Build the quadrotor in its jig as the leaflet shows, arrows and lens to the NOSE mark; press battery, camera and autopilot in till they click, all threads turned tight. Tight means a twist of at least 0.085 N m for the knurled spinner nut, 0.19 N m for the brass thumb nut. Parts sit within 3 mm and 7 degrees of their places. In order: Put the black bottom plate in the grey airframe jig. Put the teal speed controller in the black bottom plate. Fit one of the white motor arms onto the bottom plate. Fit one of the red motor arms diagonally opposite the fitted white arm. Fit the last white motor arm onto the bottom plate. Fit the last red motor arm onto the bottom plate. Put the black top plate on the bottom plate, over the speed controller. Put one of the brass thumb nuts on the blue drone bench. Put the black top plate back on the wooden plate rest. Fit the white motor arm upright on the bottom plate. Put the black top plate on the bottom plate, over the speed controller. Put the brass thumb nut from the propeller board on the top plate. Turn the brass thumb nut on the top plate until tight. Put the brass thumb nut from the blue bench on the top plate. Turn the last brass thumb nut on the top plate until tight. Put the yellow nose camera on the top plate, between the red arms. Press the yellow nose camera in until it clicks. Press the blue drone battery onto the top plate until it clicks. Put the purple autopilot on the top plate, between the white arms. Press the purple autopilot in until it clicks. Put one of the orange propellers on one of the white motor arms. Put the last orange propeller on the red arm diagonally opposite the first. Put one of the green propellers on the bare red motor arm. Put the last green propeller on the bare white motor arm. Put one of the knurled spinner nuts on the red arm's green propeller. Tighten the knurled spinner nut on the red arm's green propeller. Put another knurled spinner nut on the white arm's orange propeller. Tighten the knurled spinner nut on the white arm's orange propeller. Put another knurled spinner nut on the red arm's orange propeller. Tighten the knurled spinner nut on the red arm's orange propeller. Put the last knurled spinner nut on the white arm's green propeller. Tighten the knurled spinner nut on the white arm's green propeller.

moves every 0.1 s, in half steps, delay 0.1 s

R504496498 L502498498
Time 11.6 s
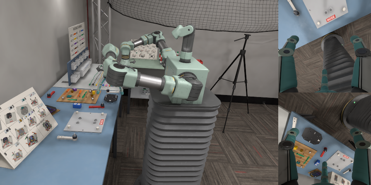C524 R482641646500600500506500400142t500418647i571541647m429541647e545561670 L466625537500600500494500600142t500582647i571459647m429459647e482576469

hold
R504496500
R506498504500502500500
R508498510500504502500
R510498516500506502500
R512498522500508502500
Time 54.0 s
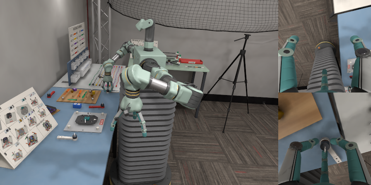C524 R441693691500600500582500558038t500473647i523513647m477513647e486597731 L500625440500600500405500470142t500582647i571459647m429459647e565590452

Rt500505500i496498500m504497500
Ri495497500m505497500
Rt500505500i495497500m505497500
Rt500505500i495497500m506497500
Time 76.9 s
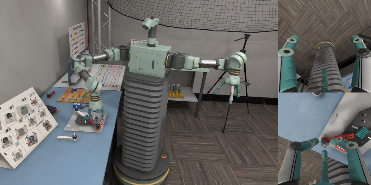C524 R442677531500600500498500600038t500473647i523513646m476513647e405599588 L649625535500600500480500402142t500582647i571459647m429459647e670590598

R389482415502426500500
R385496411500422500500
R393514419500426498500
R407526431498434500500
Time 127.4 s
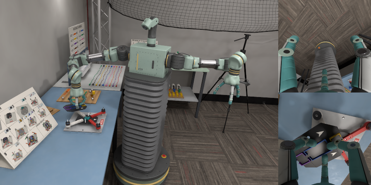C524 R410674565503600503589499453035t500469632i513507632m475515632e389612631 L649625535500600500480500402142t500582647i571459647m429459647e670590598

R598534471504592490500
R590540473504584490500
R570544479504566492500
R548544487502546494500
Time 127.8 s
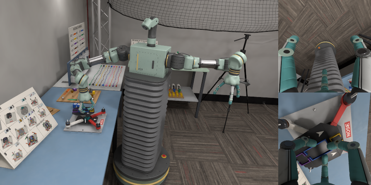C524 R424680561509600503558497419035t500469632i513507632m475515632e393621625 L649625535500600500480500402142t500582647i571459647m429459647e670590598

R526534494
R510522500500512498500
R502510502500504500500
hold
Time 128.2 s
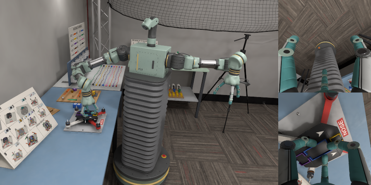C524 R428685560511599502549496413035t500469632i513507632m475515632e394625624 L649625535500600500480500402142t500582647i571459647m429459647e670590598

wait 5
R498498502
hold
hold
hold
hold
R496498502
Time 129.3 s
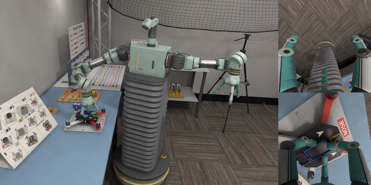C524 R427685560511599502549497413035t500469632i513507632m475515632e394625624 L649625535500600500480500402142t500582647i571459647m429459647e670590598

R494500500
R494502500
R498504500
R500506502
R500506502
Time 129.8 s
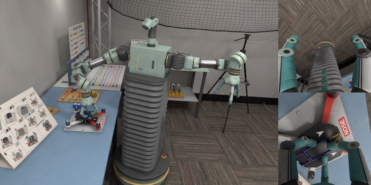C524 R427686559511599502549497413035t500469632i513507632m475515632e395625624 L649625535500600500480500402142t500582647i571459647m429459647e670590598

R500508502
R500508502
R500510502
R500510502
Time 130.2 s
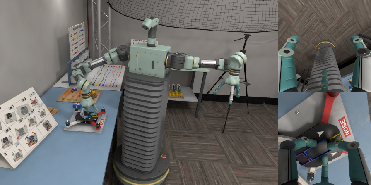C524 R427687559511599502549497413035t500469632i513507632m474515632e395626624 L649625535500600500480500402142t500582647i571459647m429459647e670590598

R500510502
R500510502
R498510504
R500498502
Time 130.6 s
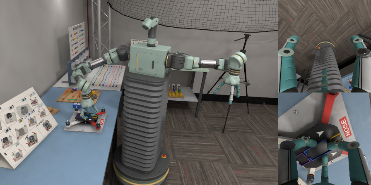C524 R427689559511599502549496413035t500469632i513507632m475515632e395627624 L649625535500600500480500402142t500582647i571459647m429459647e670590598

hold
Rm505494498
hold
hold
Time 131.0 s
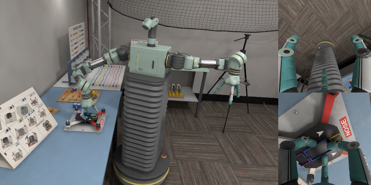C524 R427689559511599502549496413035t500469632i513507632m474515631e395627624 L649625535500600500480500402142t500582647i571459647m429459647e670590598

hold
hold
R498502504
R500506504500502500500
R500510504
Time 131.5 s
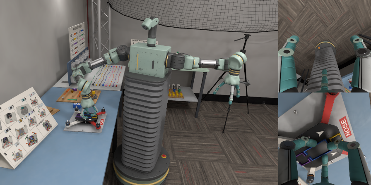C524 R427689559511599502549496413035t500469632i513507632m475515632e395627624 L649625535500600500480500402142t500582647i571459647m429459647e670590598

R500512504
R500498502500500500500
hold
hold
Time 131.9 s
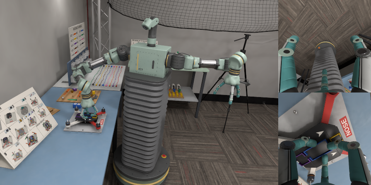C524 R427689559510599501548496412035t500469632i513507632m475515632e395627624 L649625535500600500480500402142t500582647i571459647m429459647e670590598

hold
hold
hold
R500498504502500498500t500503499i500501500m503495498
Rt500501499m501498499
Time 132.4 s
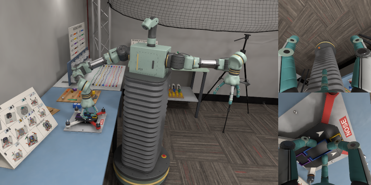C524 R427689559510599501548496412035t500469632i513508632m474515632e395627624 L649625535500600500480500402142t500582647i571459647m429459647e670590598

Rt500499501i501500500m499500500
Rt500498503i502501500m498501501
Rt500497504i504502500m497502503
Rt500495506i504503500m496503505
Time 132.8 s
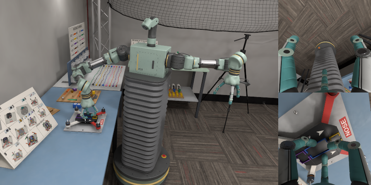C524 R427688559511599502548497412038t500468634i515508632m473516633e395627624 L649625535500600500480500402142t500582647i571459647m429459647e670590598

Rt500493506i512507500m494504507
Rt500490506i513508504m493504507
Rt500493502i511506504m492505506
Rt500493501m492506505
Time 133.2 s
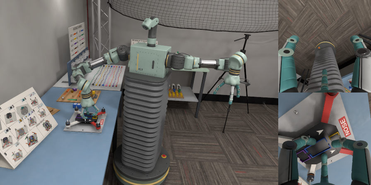C524 R427687559511599502548497413049t500465639i526515634m472515638e395626624 L649625535500600500480500402142t500582647i571459647m429459647e670590598

Rt500495498m491507504
Rt500492500i501501501m491508503
Rt500494499m491508502
Rm491509502
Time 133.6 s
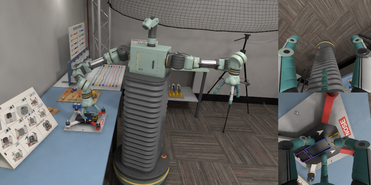C524 R427687560510599502548496412055t500463637i530517636m470516640e395626624 L649625535500600500480500402142t500582647i571459647m429459647e670590598

Rt500497500m490509502
Rm490509502
Rt500500501m496505498
R498498502t500502501m497503501
R500484500t500505500i496498499m502500500
R500474500t500506499i494497498m504499500
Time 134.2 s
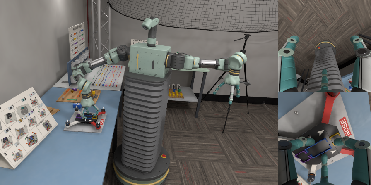C524 R427688560511599502548497412055t500464636i530517636m469517638e395626624 L649625535500600500480500402142t500582647i571459647m429459647e670590598

Rt500501500i501500500m500501497
Rt500498501
Rt500497501m498501498
hold
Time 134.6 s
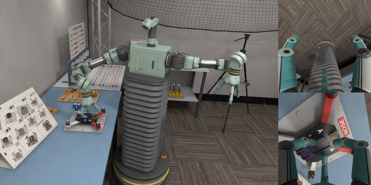C524 R427685559511599502548497412051t500466636i529516636m471517637e394625624 L649625535500600500480500402142t500582647i571459647m429459647e670590598

hold
Rt500500499
Rt500494504i505503504m495503504
Rt500481510i518511511m482510511
Rt500464511i531518511m469518511
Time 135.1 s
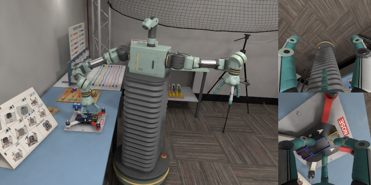C524 R427685559511599502548497412061t500461639i533519639m467519638e394625624 L649625535500600500480500402142t500582647i571459647m429459647e670590598

Rt500463506i530517506m470517506
Rt500466502i523514500m468520502
Rt500476498m471519498
Rt500493499m482511496
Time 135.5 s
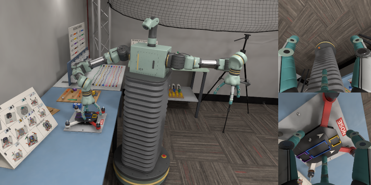C524 R427684560511599502548497412136t500422648i568539647m438536650e394625624 L650625536500600500480500402142t500582647i571459647m429459647e670590598

Rt500499500i502501500m495503498
Rt500499500
Rt500499499
hold
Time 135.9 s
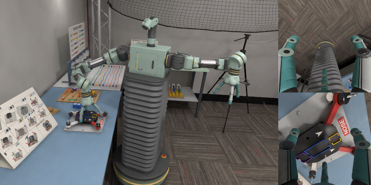C524 R427685559511599502548497412142t500419647i571541647m429541647e394625624 L649625535500600500480500402142t500582647i571459647m429459647e670590598

R498496504t500503500i497498500m503498500
R494484506500496500500t500512500i490494500m510494500
R488468510498490500500t500512500m510494500
R472456524496474502500t500509499i491495499m509494499
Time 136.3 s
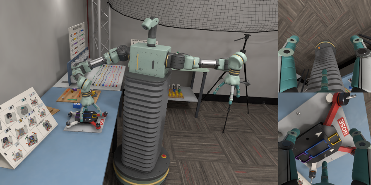C524 R427684560511599502549497413132t500426647i564537647m436537647e394624624 L649625535500600500480500402142t500582647i571459647m429459647e670590598

R452452539494454502500t500506499i491495499m509494499
R423458561494430502500t500505500i491494500m510494500
R401466577492408502500t500505500i490494500m511494500
R383474591490392502500t500506500i490494500m511494500
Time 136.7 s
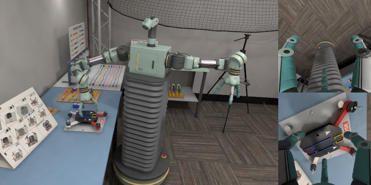C524 R419677566509600502569495428109t500435647i553531647m447530646e390615633 L649625535500600500480500402142t500582647i571459647m429459647e670590598

R375480597490384502500t500508500i490494500m511494500
R379484595490386504500t500508500i490494500m511494500
R387486589492394504500t500509500i490494500m511494500
R407486573494410504500t500509500i490494500m510494500
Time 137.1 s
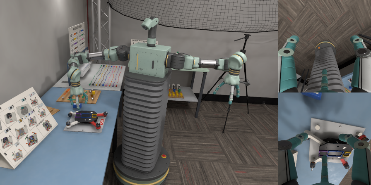C524 R400674580507600502598494480084t500444647i541524647m461523647e387605650 L649625535500600500480500402142t500582647i571459647m429459647e670590598

R427484557496430502500t500509500i489494500m510494500
R454486537498454502500t500511500i489494500m510494500
R474488522t500512500i489494500m510494500
Rt500512500i495497500m504498500
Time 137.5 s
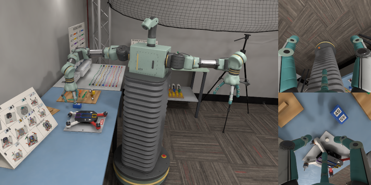C524 R389672588505600502598495517056t500457647i529517647m473516647e387601657 L649625535500600500480500402142t500582647i571459647m429459647e670590598

R498496504500496500500t500512500i495497500m504498500
Rt500509500i499500500m501500500
R500498502t500502499i493496498m506496498
Rt500502500i499499500m501499500
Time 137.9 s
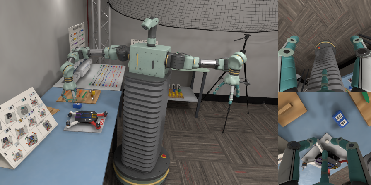C524 R388672589505600502598495519040t500470647i524514647m477514647e387601657 L649625535500600500480500402142t500582647i571459647m429459647e670590598

Rt500502499i498499499m502499499
Rt500506499i496497498m504498498 B500501497
Rt500501500i501501500m499501500 B501503485
Rt500501500i497499500m502499500 B501506468
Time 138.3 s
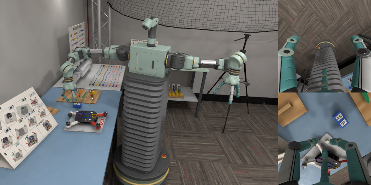C524 R388672590505600502598495519031t500474646i519511645m481511645e388601659 L649624535500600500479500402142t500582647i571459647m429459647e670590596

Rt500500501i503502502m497502502 B502509451
Rt500501500i499499500m501499500 B503511438
Rt500501501i503501501m497501501 B504512430
B504513428
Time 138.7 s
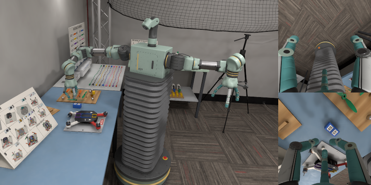C524 R386672608505600501600495505033t500474646i520512646m480512646e397601679 L637624517500600500465500406142t500582647i571459647m429459647e665590572

B503512432
Ri501501500 B503510441
B502508455
B501505473
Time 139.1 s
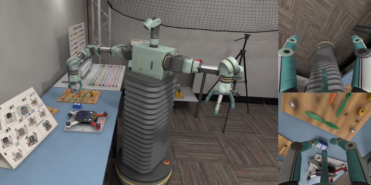C524 R387672631505600500599495487035t500474647i522513647m478513647e410600698 L618625497500600500449500414142t500582647i571459647m429459647e657590548

hold
hold
hold
hold
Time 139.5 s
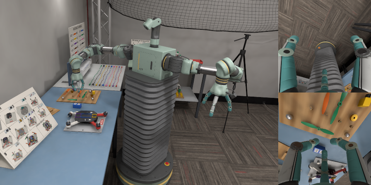C524 R388672636505600500599495484036t500474647i522513647m478513647e411600700 L614625494500600500447500415142t500582647i571459647m429459647e656590545

hold
hold
R494504514500490500500
R484510530498476502500
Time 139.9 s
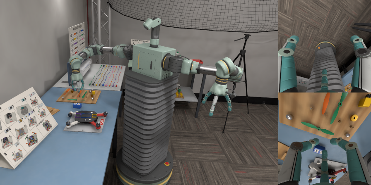C524 R388672635505600500599495484036t500474647i522513647m478513647e411601700 L614625494500600500447500415142t500582647i571459647m429459647e656590545

R467514556498454502500
R453514579496432504500
R437512603496410504500
R425512621496392504500
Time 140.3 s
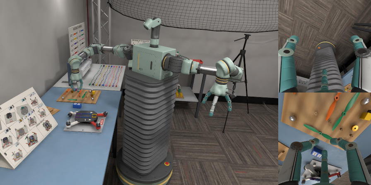C524 R383674643504600500599496509036t500474647i522513647m478513647e414598704 L614625494500600500447500415142t500582647i571459647m429459647e656590546

R416516633496382506500
R416518635498380506500
R425526625498390506500
R435530605500404506500
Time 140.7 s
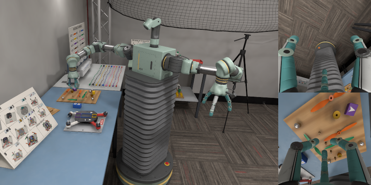C524 R372677661503600500581498558036t500474647i522513647m477513647e416595709 L614625494500600500447500415142t500582647i571459647m429459647e656590546

R453540577500430504500
R471544550500454504500
R488536526500476502500
R496522512
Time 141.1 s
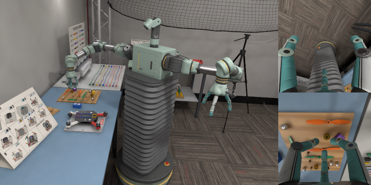C524 R363683674501600500549500587036t500474647i522513647m477513647e417596709 L614624494500600500447500415142t500582647i571459647m429459647e656590545

R500510504
hold
hold
hold
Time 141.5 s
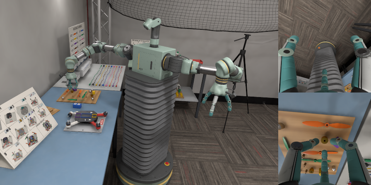C524 R362686676500600500545500589036t500474647i522513647m477513647e417597709 L614625494500600500447500415142t500582647i571459647m429459647e656590545

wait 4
R504498500
hold
hold
hold
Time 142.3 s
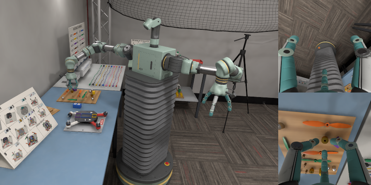C524 R362686676500600500545500589036t500474647i522513647m477513647e417597709 L614625494500600500447500415142t500582647i571459647m429459647e656590545

R500506502500484500500
R500516502500470500500
R500532502500466500500
R502540500500474500500
R502534500
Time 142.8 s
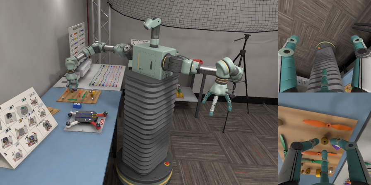C524 R362689676500600500533500594036t500474647i522513647m477513647e416598707 L614625494500600500447500415142t500582647i571459647m429459647e656590545

R502522502500494500500
hold
hold
hold
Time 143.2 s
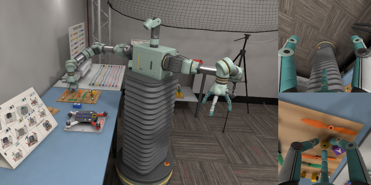C524 R362693676500600500529500596036t500474647i522513647m477513647e415600707 L614624494500600500447500415142t500582647i571459647m429459647e656590545

Rt500505500i496498500m504498500
Rt500506500
Rt500506500i496497500m505498500
Rt500506500i496497500m505498500
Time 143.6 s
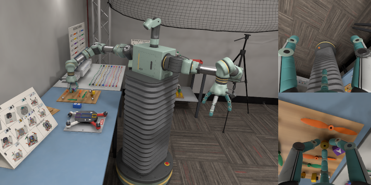C524 R362693676500600500529500596027t500480647i519511647m481511647e415600707 L614625494500600500447500415142t500582647i571459647m429459647e656590545

Rt500506500i496497500m504498500
Rt500506500i495498500m504497500
Rt500502499i499499499m501499499
Rt500506496i493496496m507496496
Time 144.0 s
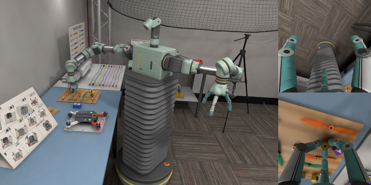C524 R362693676500600500529500596021t500484648i517510648m484510647e415600707 L614625494500600500447500415142t500582647i571459647m429459647e656590545

Rt500510494i487492493m513493493
Rt500513493i483490490m516491491
hold
Rt500512495
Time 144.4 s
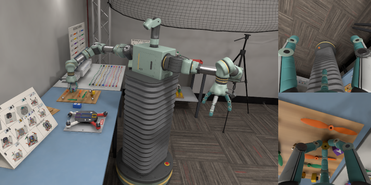C524 R362693676500600500529500596018t500485646i516510646m485509646e415600707 L614624494500600500447500415142t500582647i571459647m429459647e656590545

Ri484490491
hold
hold
R502484500
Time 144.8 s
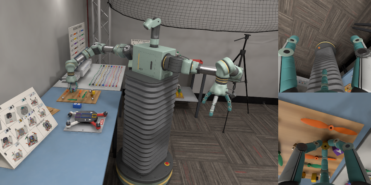C524 R362693676500600500529500596018t500485646i516509646m485509646e415600707 L614625494500600500447500415142t500582647i571459647m429459647e656590545

R504470496500496500500
R512458482500486500500
R522454462500472500500
R541454432500450500500
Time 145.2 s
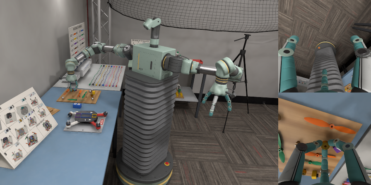C524 R364689674500600500524500597018t500485646i516509646m485509646e416598708 L614624494500600500447500415142t500582647i571459647m429459647e656590545

R557456405500430500500
R571458379500414500500
R580462365498404500500
R584466359500398500500
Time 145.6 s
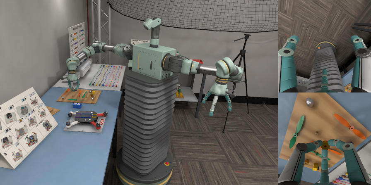C524 R373682657500600500483500599018t500485646i516509646m485509646e415598707 L614625494500600500447500415142t500582647i571459647m429459647e656590545

R584470355500396500500
R586474355500394500500t500512494m515493492e463532430
R586476353500394498500e459528418
R586476355500394498500e459532408
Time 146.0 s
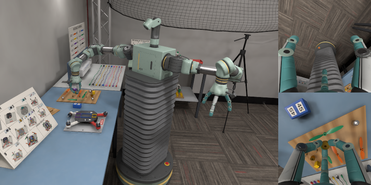C524 R384679637500600501438499579018t500485646i516509646m485509646e412601701 L614625494500600500447500415142t500582647i571459647m429459647e656590545

R586478353500394498500e459532396
R586482353498394500500e461530382
R588484353498394500500
R588488355498394500500
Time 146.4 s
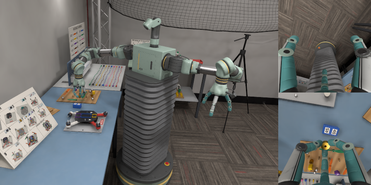C524 R399676611500600500403500526018t500485646i516509646m486509646e404607681 L614625494500600500447500415142t500582647i571459647m429459647e656590546

R588490355500394500500
R586494355500394500500
R584496357500396500500
R578502367500404500500
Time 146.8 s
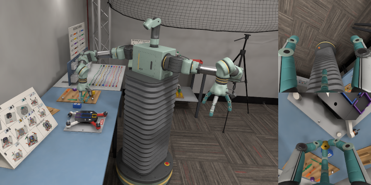C524 R412675588500600500405500469018t500485646i516509646m486509646e401609657 L614625494500600500447500415142t500582647i571459647m429459647e656590546

R569510385498416500500
R551520417498438500500
R535526446498458500500
R518524474
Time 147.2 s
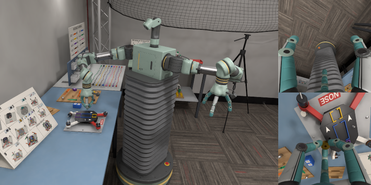C524 R422678573500600500424500435018t500485646i516509646m486509646e403609640 L614625494500600500447500415142t500582647i571459647m429459647e656590546

R508518490
hold
hold
hold
